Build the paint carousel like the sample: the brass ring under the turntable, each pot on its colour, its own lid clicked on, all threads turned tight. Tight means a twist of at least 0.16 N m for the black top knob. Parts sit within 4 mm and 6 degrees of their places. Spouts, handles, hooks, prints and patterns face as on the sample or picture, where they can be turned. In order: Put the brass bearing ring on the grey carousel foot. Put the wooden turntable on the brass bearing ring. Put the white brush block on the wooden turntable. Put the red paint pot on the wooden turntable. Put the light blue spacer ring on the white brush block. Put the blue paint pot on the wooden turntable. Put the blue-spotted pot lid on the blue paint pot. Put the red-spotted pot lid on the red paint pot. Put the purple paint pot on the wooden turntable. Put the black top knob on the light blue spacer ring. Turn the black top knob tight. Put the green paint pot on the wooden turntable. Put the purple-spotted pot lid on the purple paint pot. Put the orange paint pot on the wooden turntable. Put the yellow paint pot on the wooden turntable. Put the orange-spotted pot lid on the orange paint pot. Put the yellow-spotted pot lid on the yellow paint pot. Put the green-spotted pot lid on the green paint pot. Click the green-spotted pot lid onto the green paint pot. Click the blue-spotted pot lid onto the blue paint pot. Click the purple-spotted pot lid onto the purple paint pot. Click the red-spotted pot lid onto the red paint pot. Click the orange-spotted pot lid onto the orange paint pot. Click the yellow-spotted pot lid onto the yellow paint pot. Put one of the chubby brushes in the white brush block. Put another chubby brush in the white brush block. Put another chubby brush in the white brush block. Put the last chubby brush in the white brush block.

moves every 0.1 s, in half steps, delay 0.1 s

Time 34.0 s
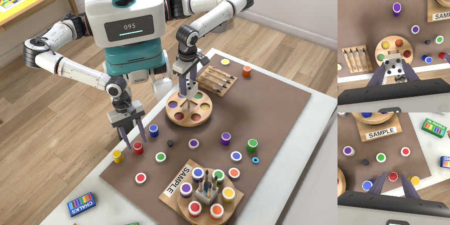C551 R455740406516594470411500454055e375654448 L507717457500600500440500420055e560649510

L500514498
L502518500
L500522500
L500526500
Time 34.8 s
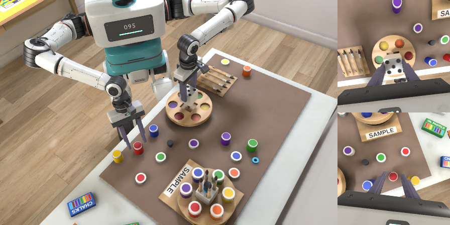C551 R455740406516594470411500454055e375654448 L507728457500600499440499420055e561654509

R500524500 L500536500e498506494
R502544500 L498524500
R502540500 L500520500
R500524500 L500516500
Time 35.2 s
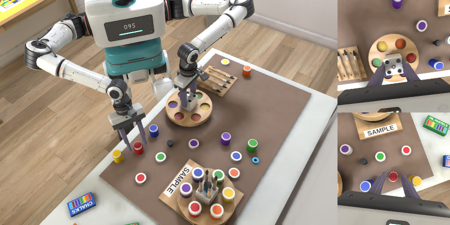C551 R455745406516594470411500454055e376656447 L507737457500600499440499420055e561656508

R500510500 L500508500
R500504500
hold
R500500500500500500460 L500500500500500500510
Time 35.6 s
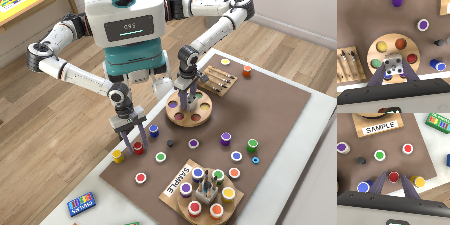C551 R455748406516594470411500454055e377658447 L507739457499600499440499420055e562657507

R500500500500500500460
R500500500500500500460
hold
R500500500500500500461
hold
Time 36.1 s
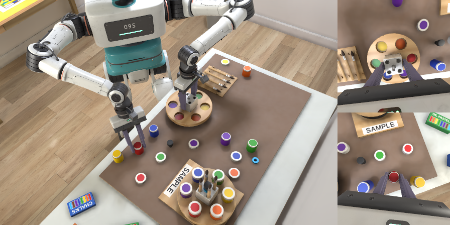C551 R455748406516594470411500454039e377658447 L507739457499600499440499420065e562657507

R500498500 L500498500
R502486500500498500500 L500484500
R508472503500496500500 L502466498500502498500
R533464510500488500500 L513444487498506496500
R565462520500480500500 L528434474496510494500
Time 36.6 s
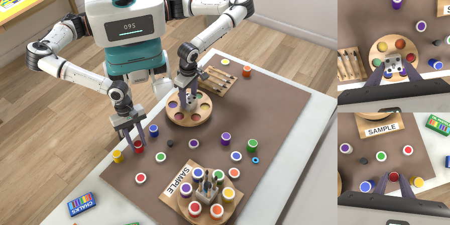C551 R456744406517594470412500452039e377657447 L508734456501600499439500421065e561656508

R582466530500474500500 L549452451493514491500
R588470536498470500500 L569480432489518489474e498496500
R587476544498470500500 L577502425489520487500e498502496
R582478556500470500500 L577512425489520487500
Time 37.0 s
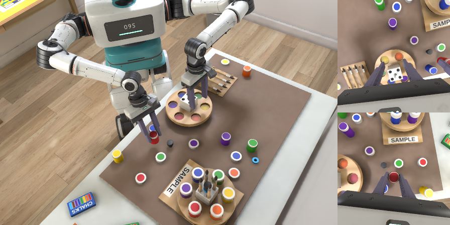C551 R474737413522594474424500435039e387656447 L520726444507600492430499429065e561653509

R574480565500470500500 L575516423487518487500
R565480573500470498500e539490511 L577520421485518487500
R557482580500472498500e533490510 L575520423485520489500
R547488581500472500500e529492510 L575520423485520491500
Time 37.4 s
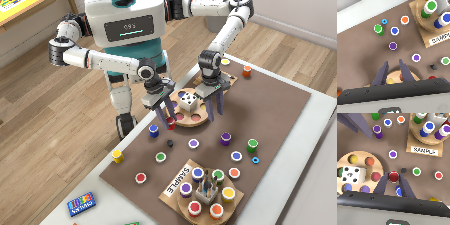C551 R490733428528594479441500419039e397654449 L536729427513597482420500439039e561656507

R535498573502476500500e526496508 L575520421485520491500
R526506556502482500500 L575520421485520489500
R514512531500490500500 L573520421483520491500
R505518510 L571522421483520491500
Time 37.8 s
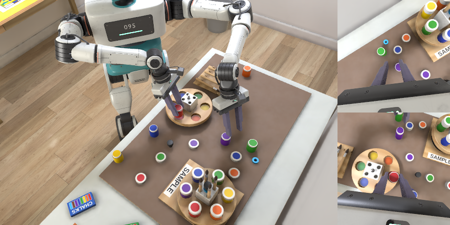C551 R497733442530594484455500411039e403653451 L553733410516594470412500452039e560661504

L569528422482520493500
R500504500502500500500 L565532428482518493500
L554538441484516495500
L537542456488512495500
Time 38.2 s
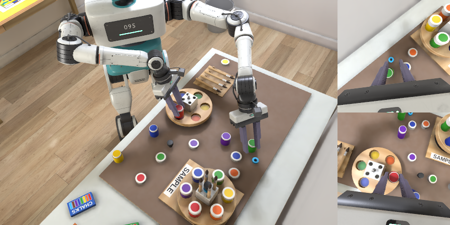C551 R498735443530594485455500411039e404655450 L568740395515589457406500465039e558669499

L520536473492508497500
L507526488494504498500
L500514496
hold
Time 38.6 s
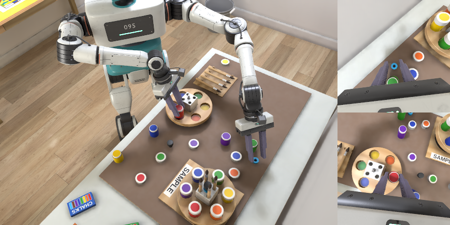C551 R498735443530594485455500411039e404655450 L572747390515587452405500470039e556676496

hold
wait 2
R500506498
R500512496498500498500 L500502500
R500518498 L500514500
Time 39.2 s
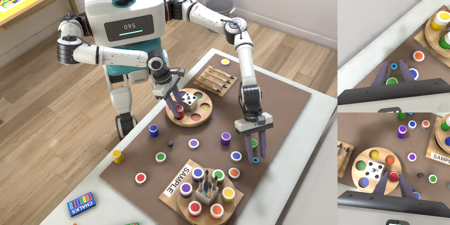C551 R498735442530594485455500411039e404655450 L572747390515586452405500470039e557676496

R498520500 L502524502
R500518500 L502524502
R500516500 L502518502
L500510500
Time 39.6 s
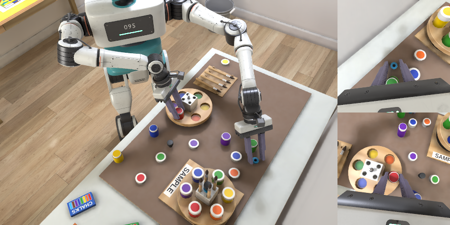C551 R498739442531594484455500411039e404657450 L572751390515586452405500470039e556678496

hold
hold
R500502500500500500510 L498500500502500500461
hold
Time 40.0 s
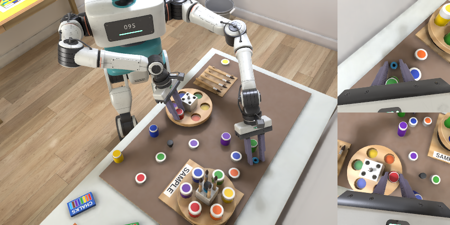C551 R498740442531594484455500411039e404657450 L572752390515586452405500470039e556679496

hold
hold
hold
hold
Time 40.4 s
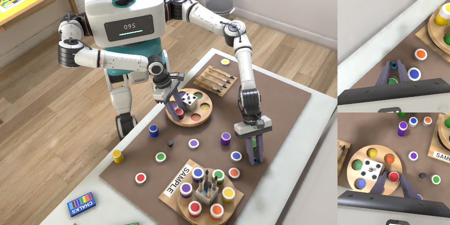C551 R498740442531594484455500411049e404657450 L572752390515587453405500470024e556679495

R500496500 L502498500
R500484500 L500484500500498500500
R496472500 L498466504500496500500
R476462498498498496500 L481446521500492500500e516456523
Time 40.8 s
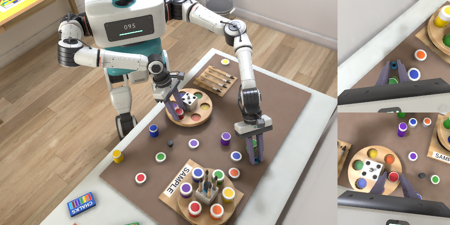C551 R498738442531594484455500411049e404657450 L572750390515587453405500469024e556678496

R452462495497496492506 L465434538500488500500e524442534
R429476483497496490500 L448438555500484500500
R418498472497496490500 L440450564500482500500
R423510457495494490500e398510493 L433460568502480502500
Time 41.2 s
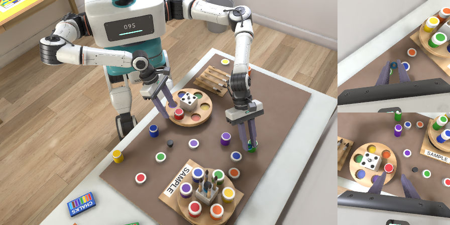C551 R486732439537591483457500410055e391653448 L563737400520586454408500460024e561667502

R433516447495494488500e408518498 L431466572502480502500
R449520448497494490500 L431470574502480500500
R465524458496496494500 L431470572502482500500
R482524473 L431470572502482502500
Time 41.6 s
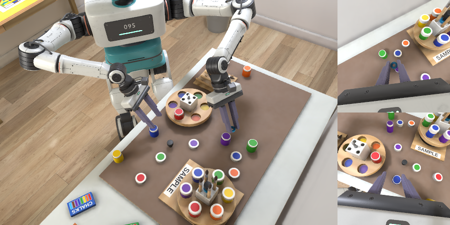C551 R472736429546587481461500408055e370657448 L548729415527586457415500447024e564659510

R493520489498500498500 L429472573502480502500
R498512498 L429472573502480500500e484466497
R500504500500500500500 L427470571502480500500
L429470573502480500500
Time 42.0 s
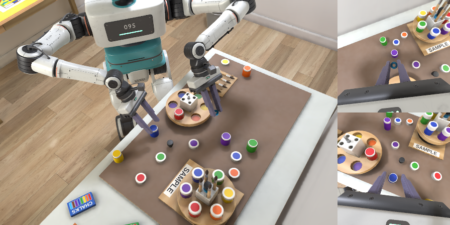C551 R471739427547586481462500408055e367660447 L533722431532586461424499435024e563653511

L429472573502482500500
L427478573502482500500
L429486569502482502500e460466473
L438504560502484502500e462472471
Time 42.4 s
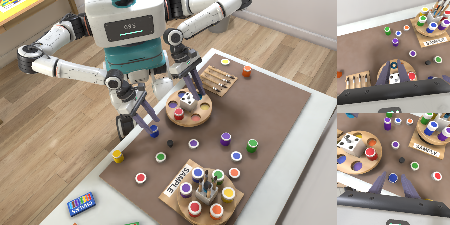C551 R471739427547586481462500408055e367660447 L517717447538586466434499425024e557646508

L453518545502486502500
L474526526
L489526509502498500500
L498516502
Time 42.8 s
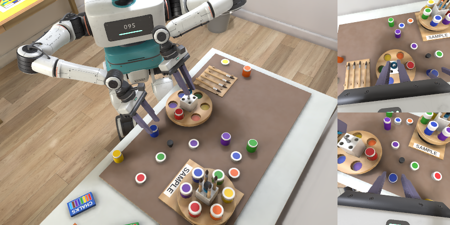C551 R471739427547586481462500408055e368660447 L509720456540587470440500420024e550643502

hold
hold
hold
hold
L498506500500498500500
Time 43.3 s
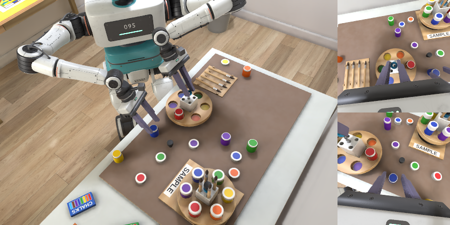C551 R471739427547586481462500408055e368660447 L509722456540587470440500420024e550644501

L498512498
L498516498
R500504500 L500518500
R500524500 L500520502
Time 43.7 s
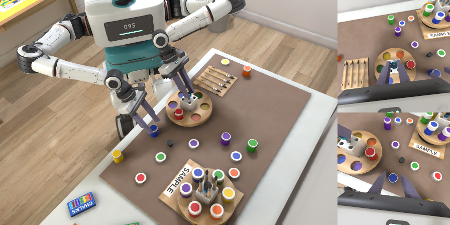C551 R471739427547586481462500408055e368660447 L509724455540587470441500420024e549644500

R500542502 L500520500
R500540502 L500518500
R500524500500500500500 L500516500
hold
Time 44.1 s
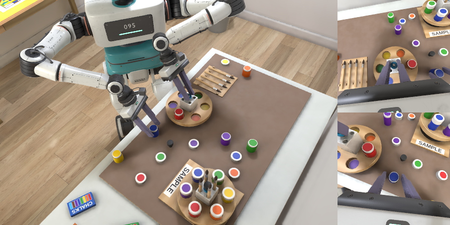C551 R471747427547586481462500408055e368663446 L509728456540587470441500420024e549646499

R500502500
R500500500500500500460 L498500500500500500511
R500500500500500500460
R500500500500500500460
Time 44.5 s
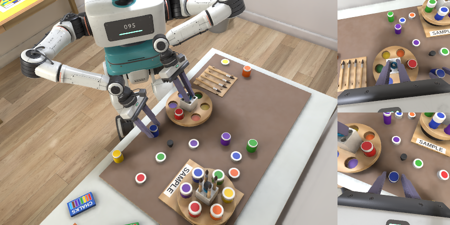C551 R471747427546586481462500408055e369664446 L509729456540587470441500420024e549647498

hold
R500500500500500500460
R500500500500500500490
R500498500500500500490 L502498500
R500484500500500500490 L504484496
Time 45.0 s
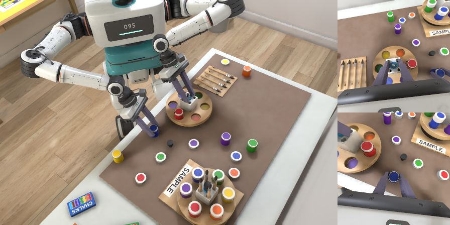C551 R471747427547586481462500408039e369664446 L509729456540587470441500420035e549647498

R504468504 L509474489502500502500
R515450521500498500500 L529480462502502504500
R529442544 L550494435504504504500
R542446561500496502500e538458507 L561508422504504504500e521520513
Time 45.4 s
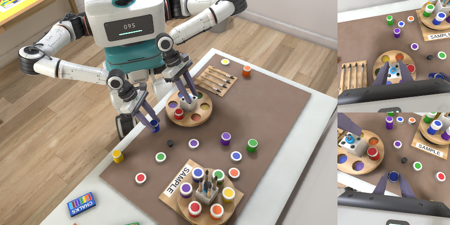C551 R473739430547586481462500407039e369661447 L513725449538588471440500420035e552647501

R551458574500494500500e550460507 L564516418504504504521e516522505
R555470580500494500500 L564520416504504504500e512524499
R555476584 L564522416504504504500
R555480584500496500500 L564524416502504504500
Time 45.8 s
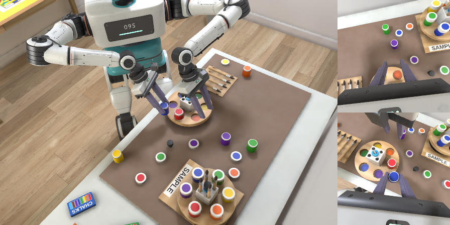C551 R484731446547587482466499406039e379652448 L527729431534590474438501422055e555652502

R557484584500494498500 L562524416502504506500
R557492582502494498500 L562524418502506506500
R553498580502494500500 L562526418502506504500
R544512565 L560530418504504504500
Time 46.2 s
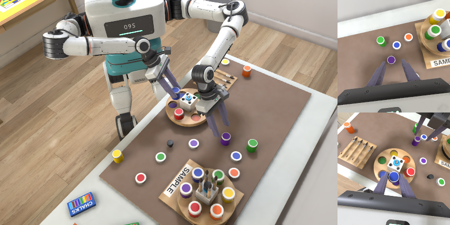C551 R496728465547587485469500405039e394648451 L541734413529592475435500424056e554659497

R531526544500498498500 L555534422504504504500
R516528523500498498500 L544540435502504502500
R503524508 L533544452500504502500
L516538473
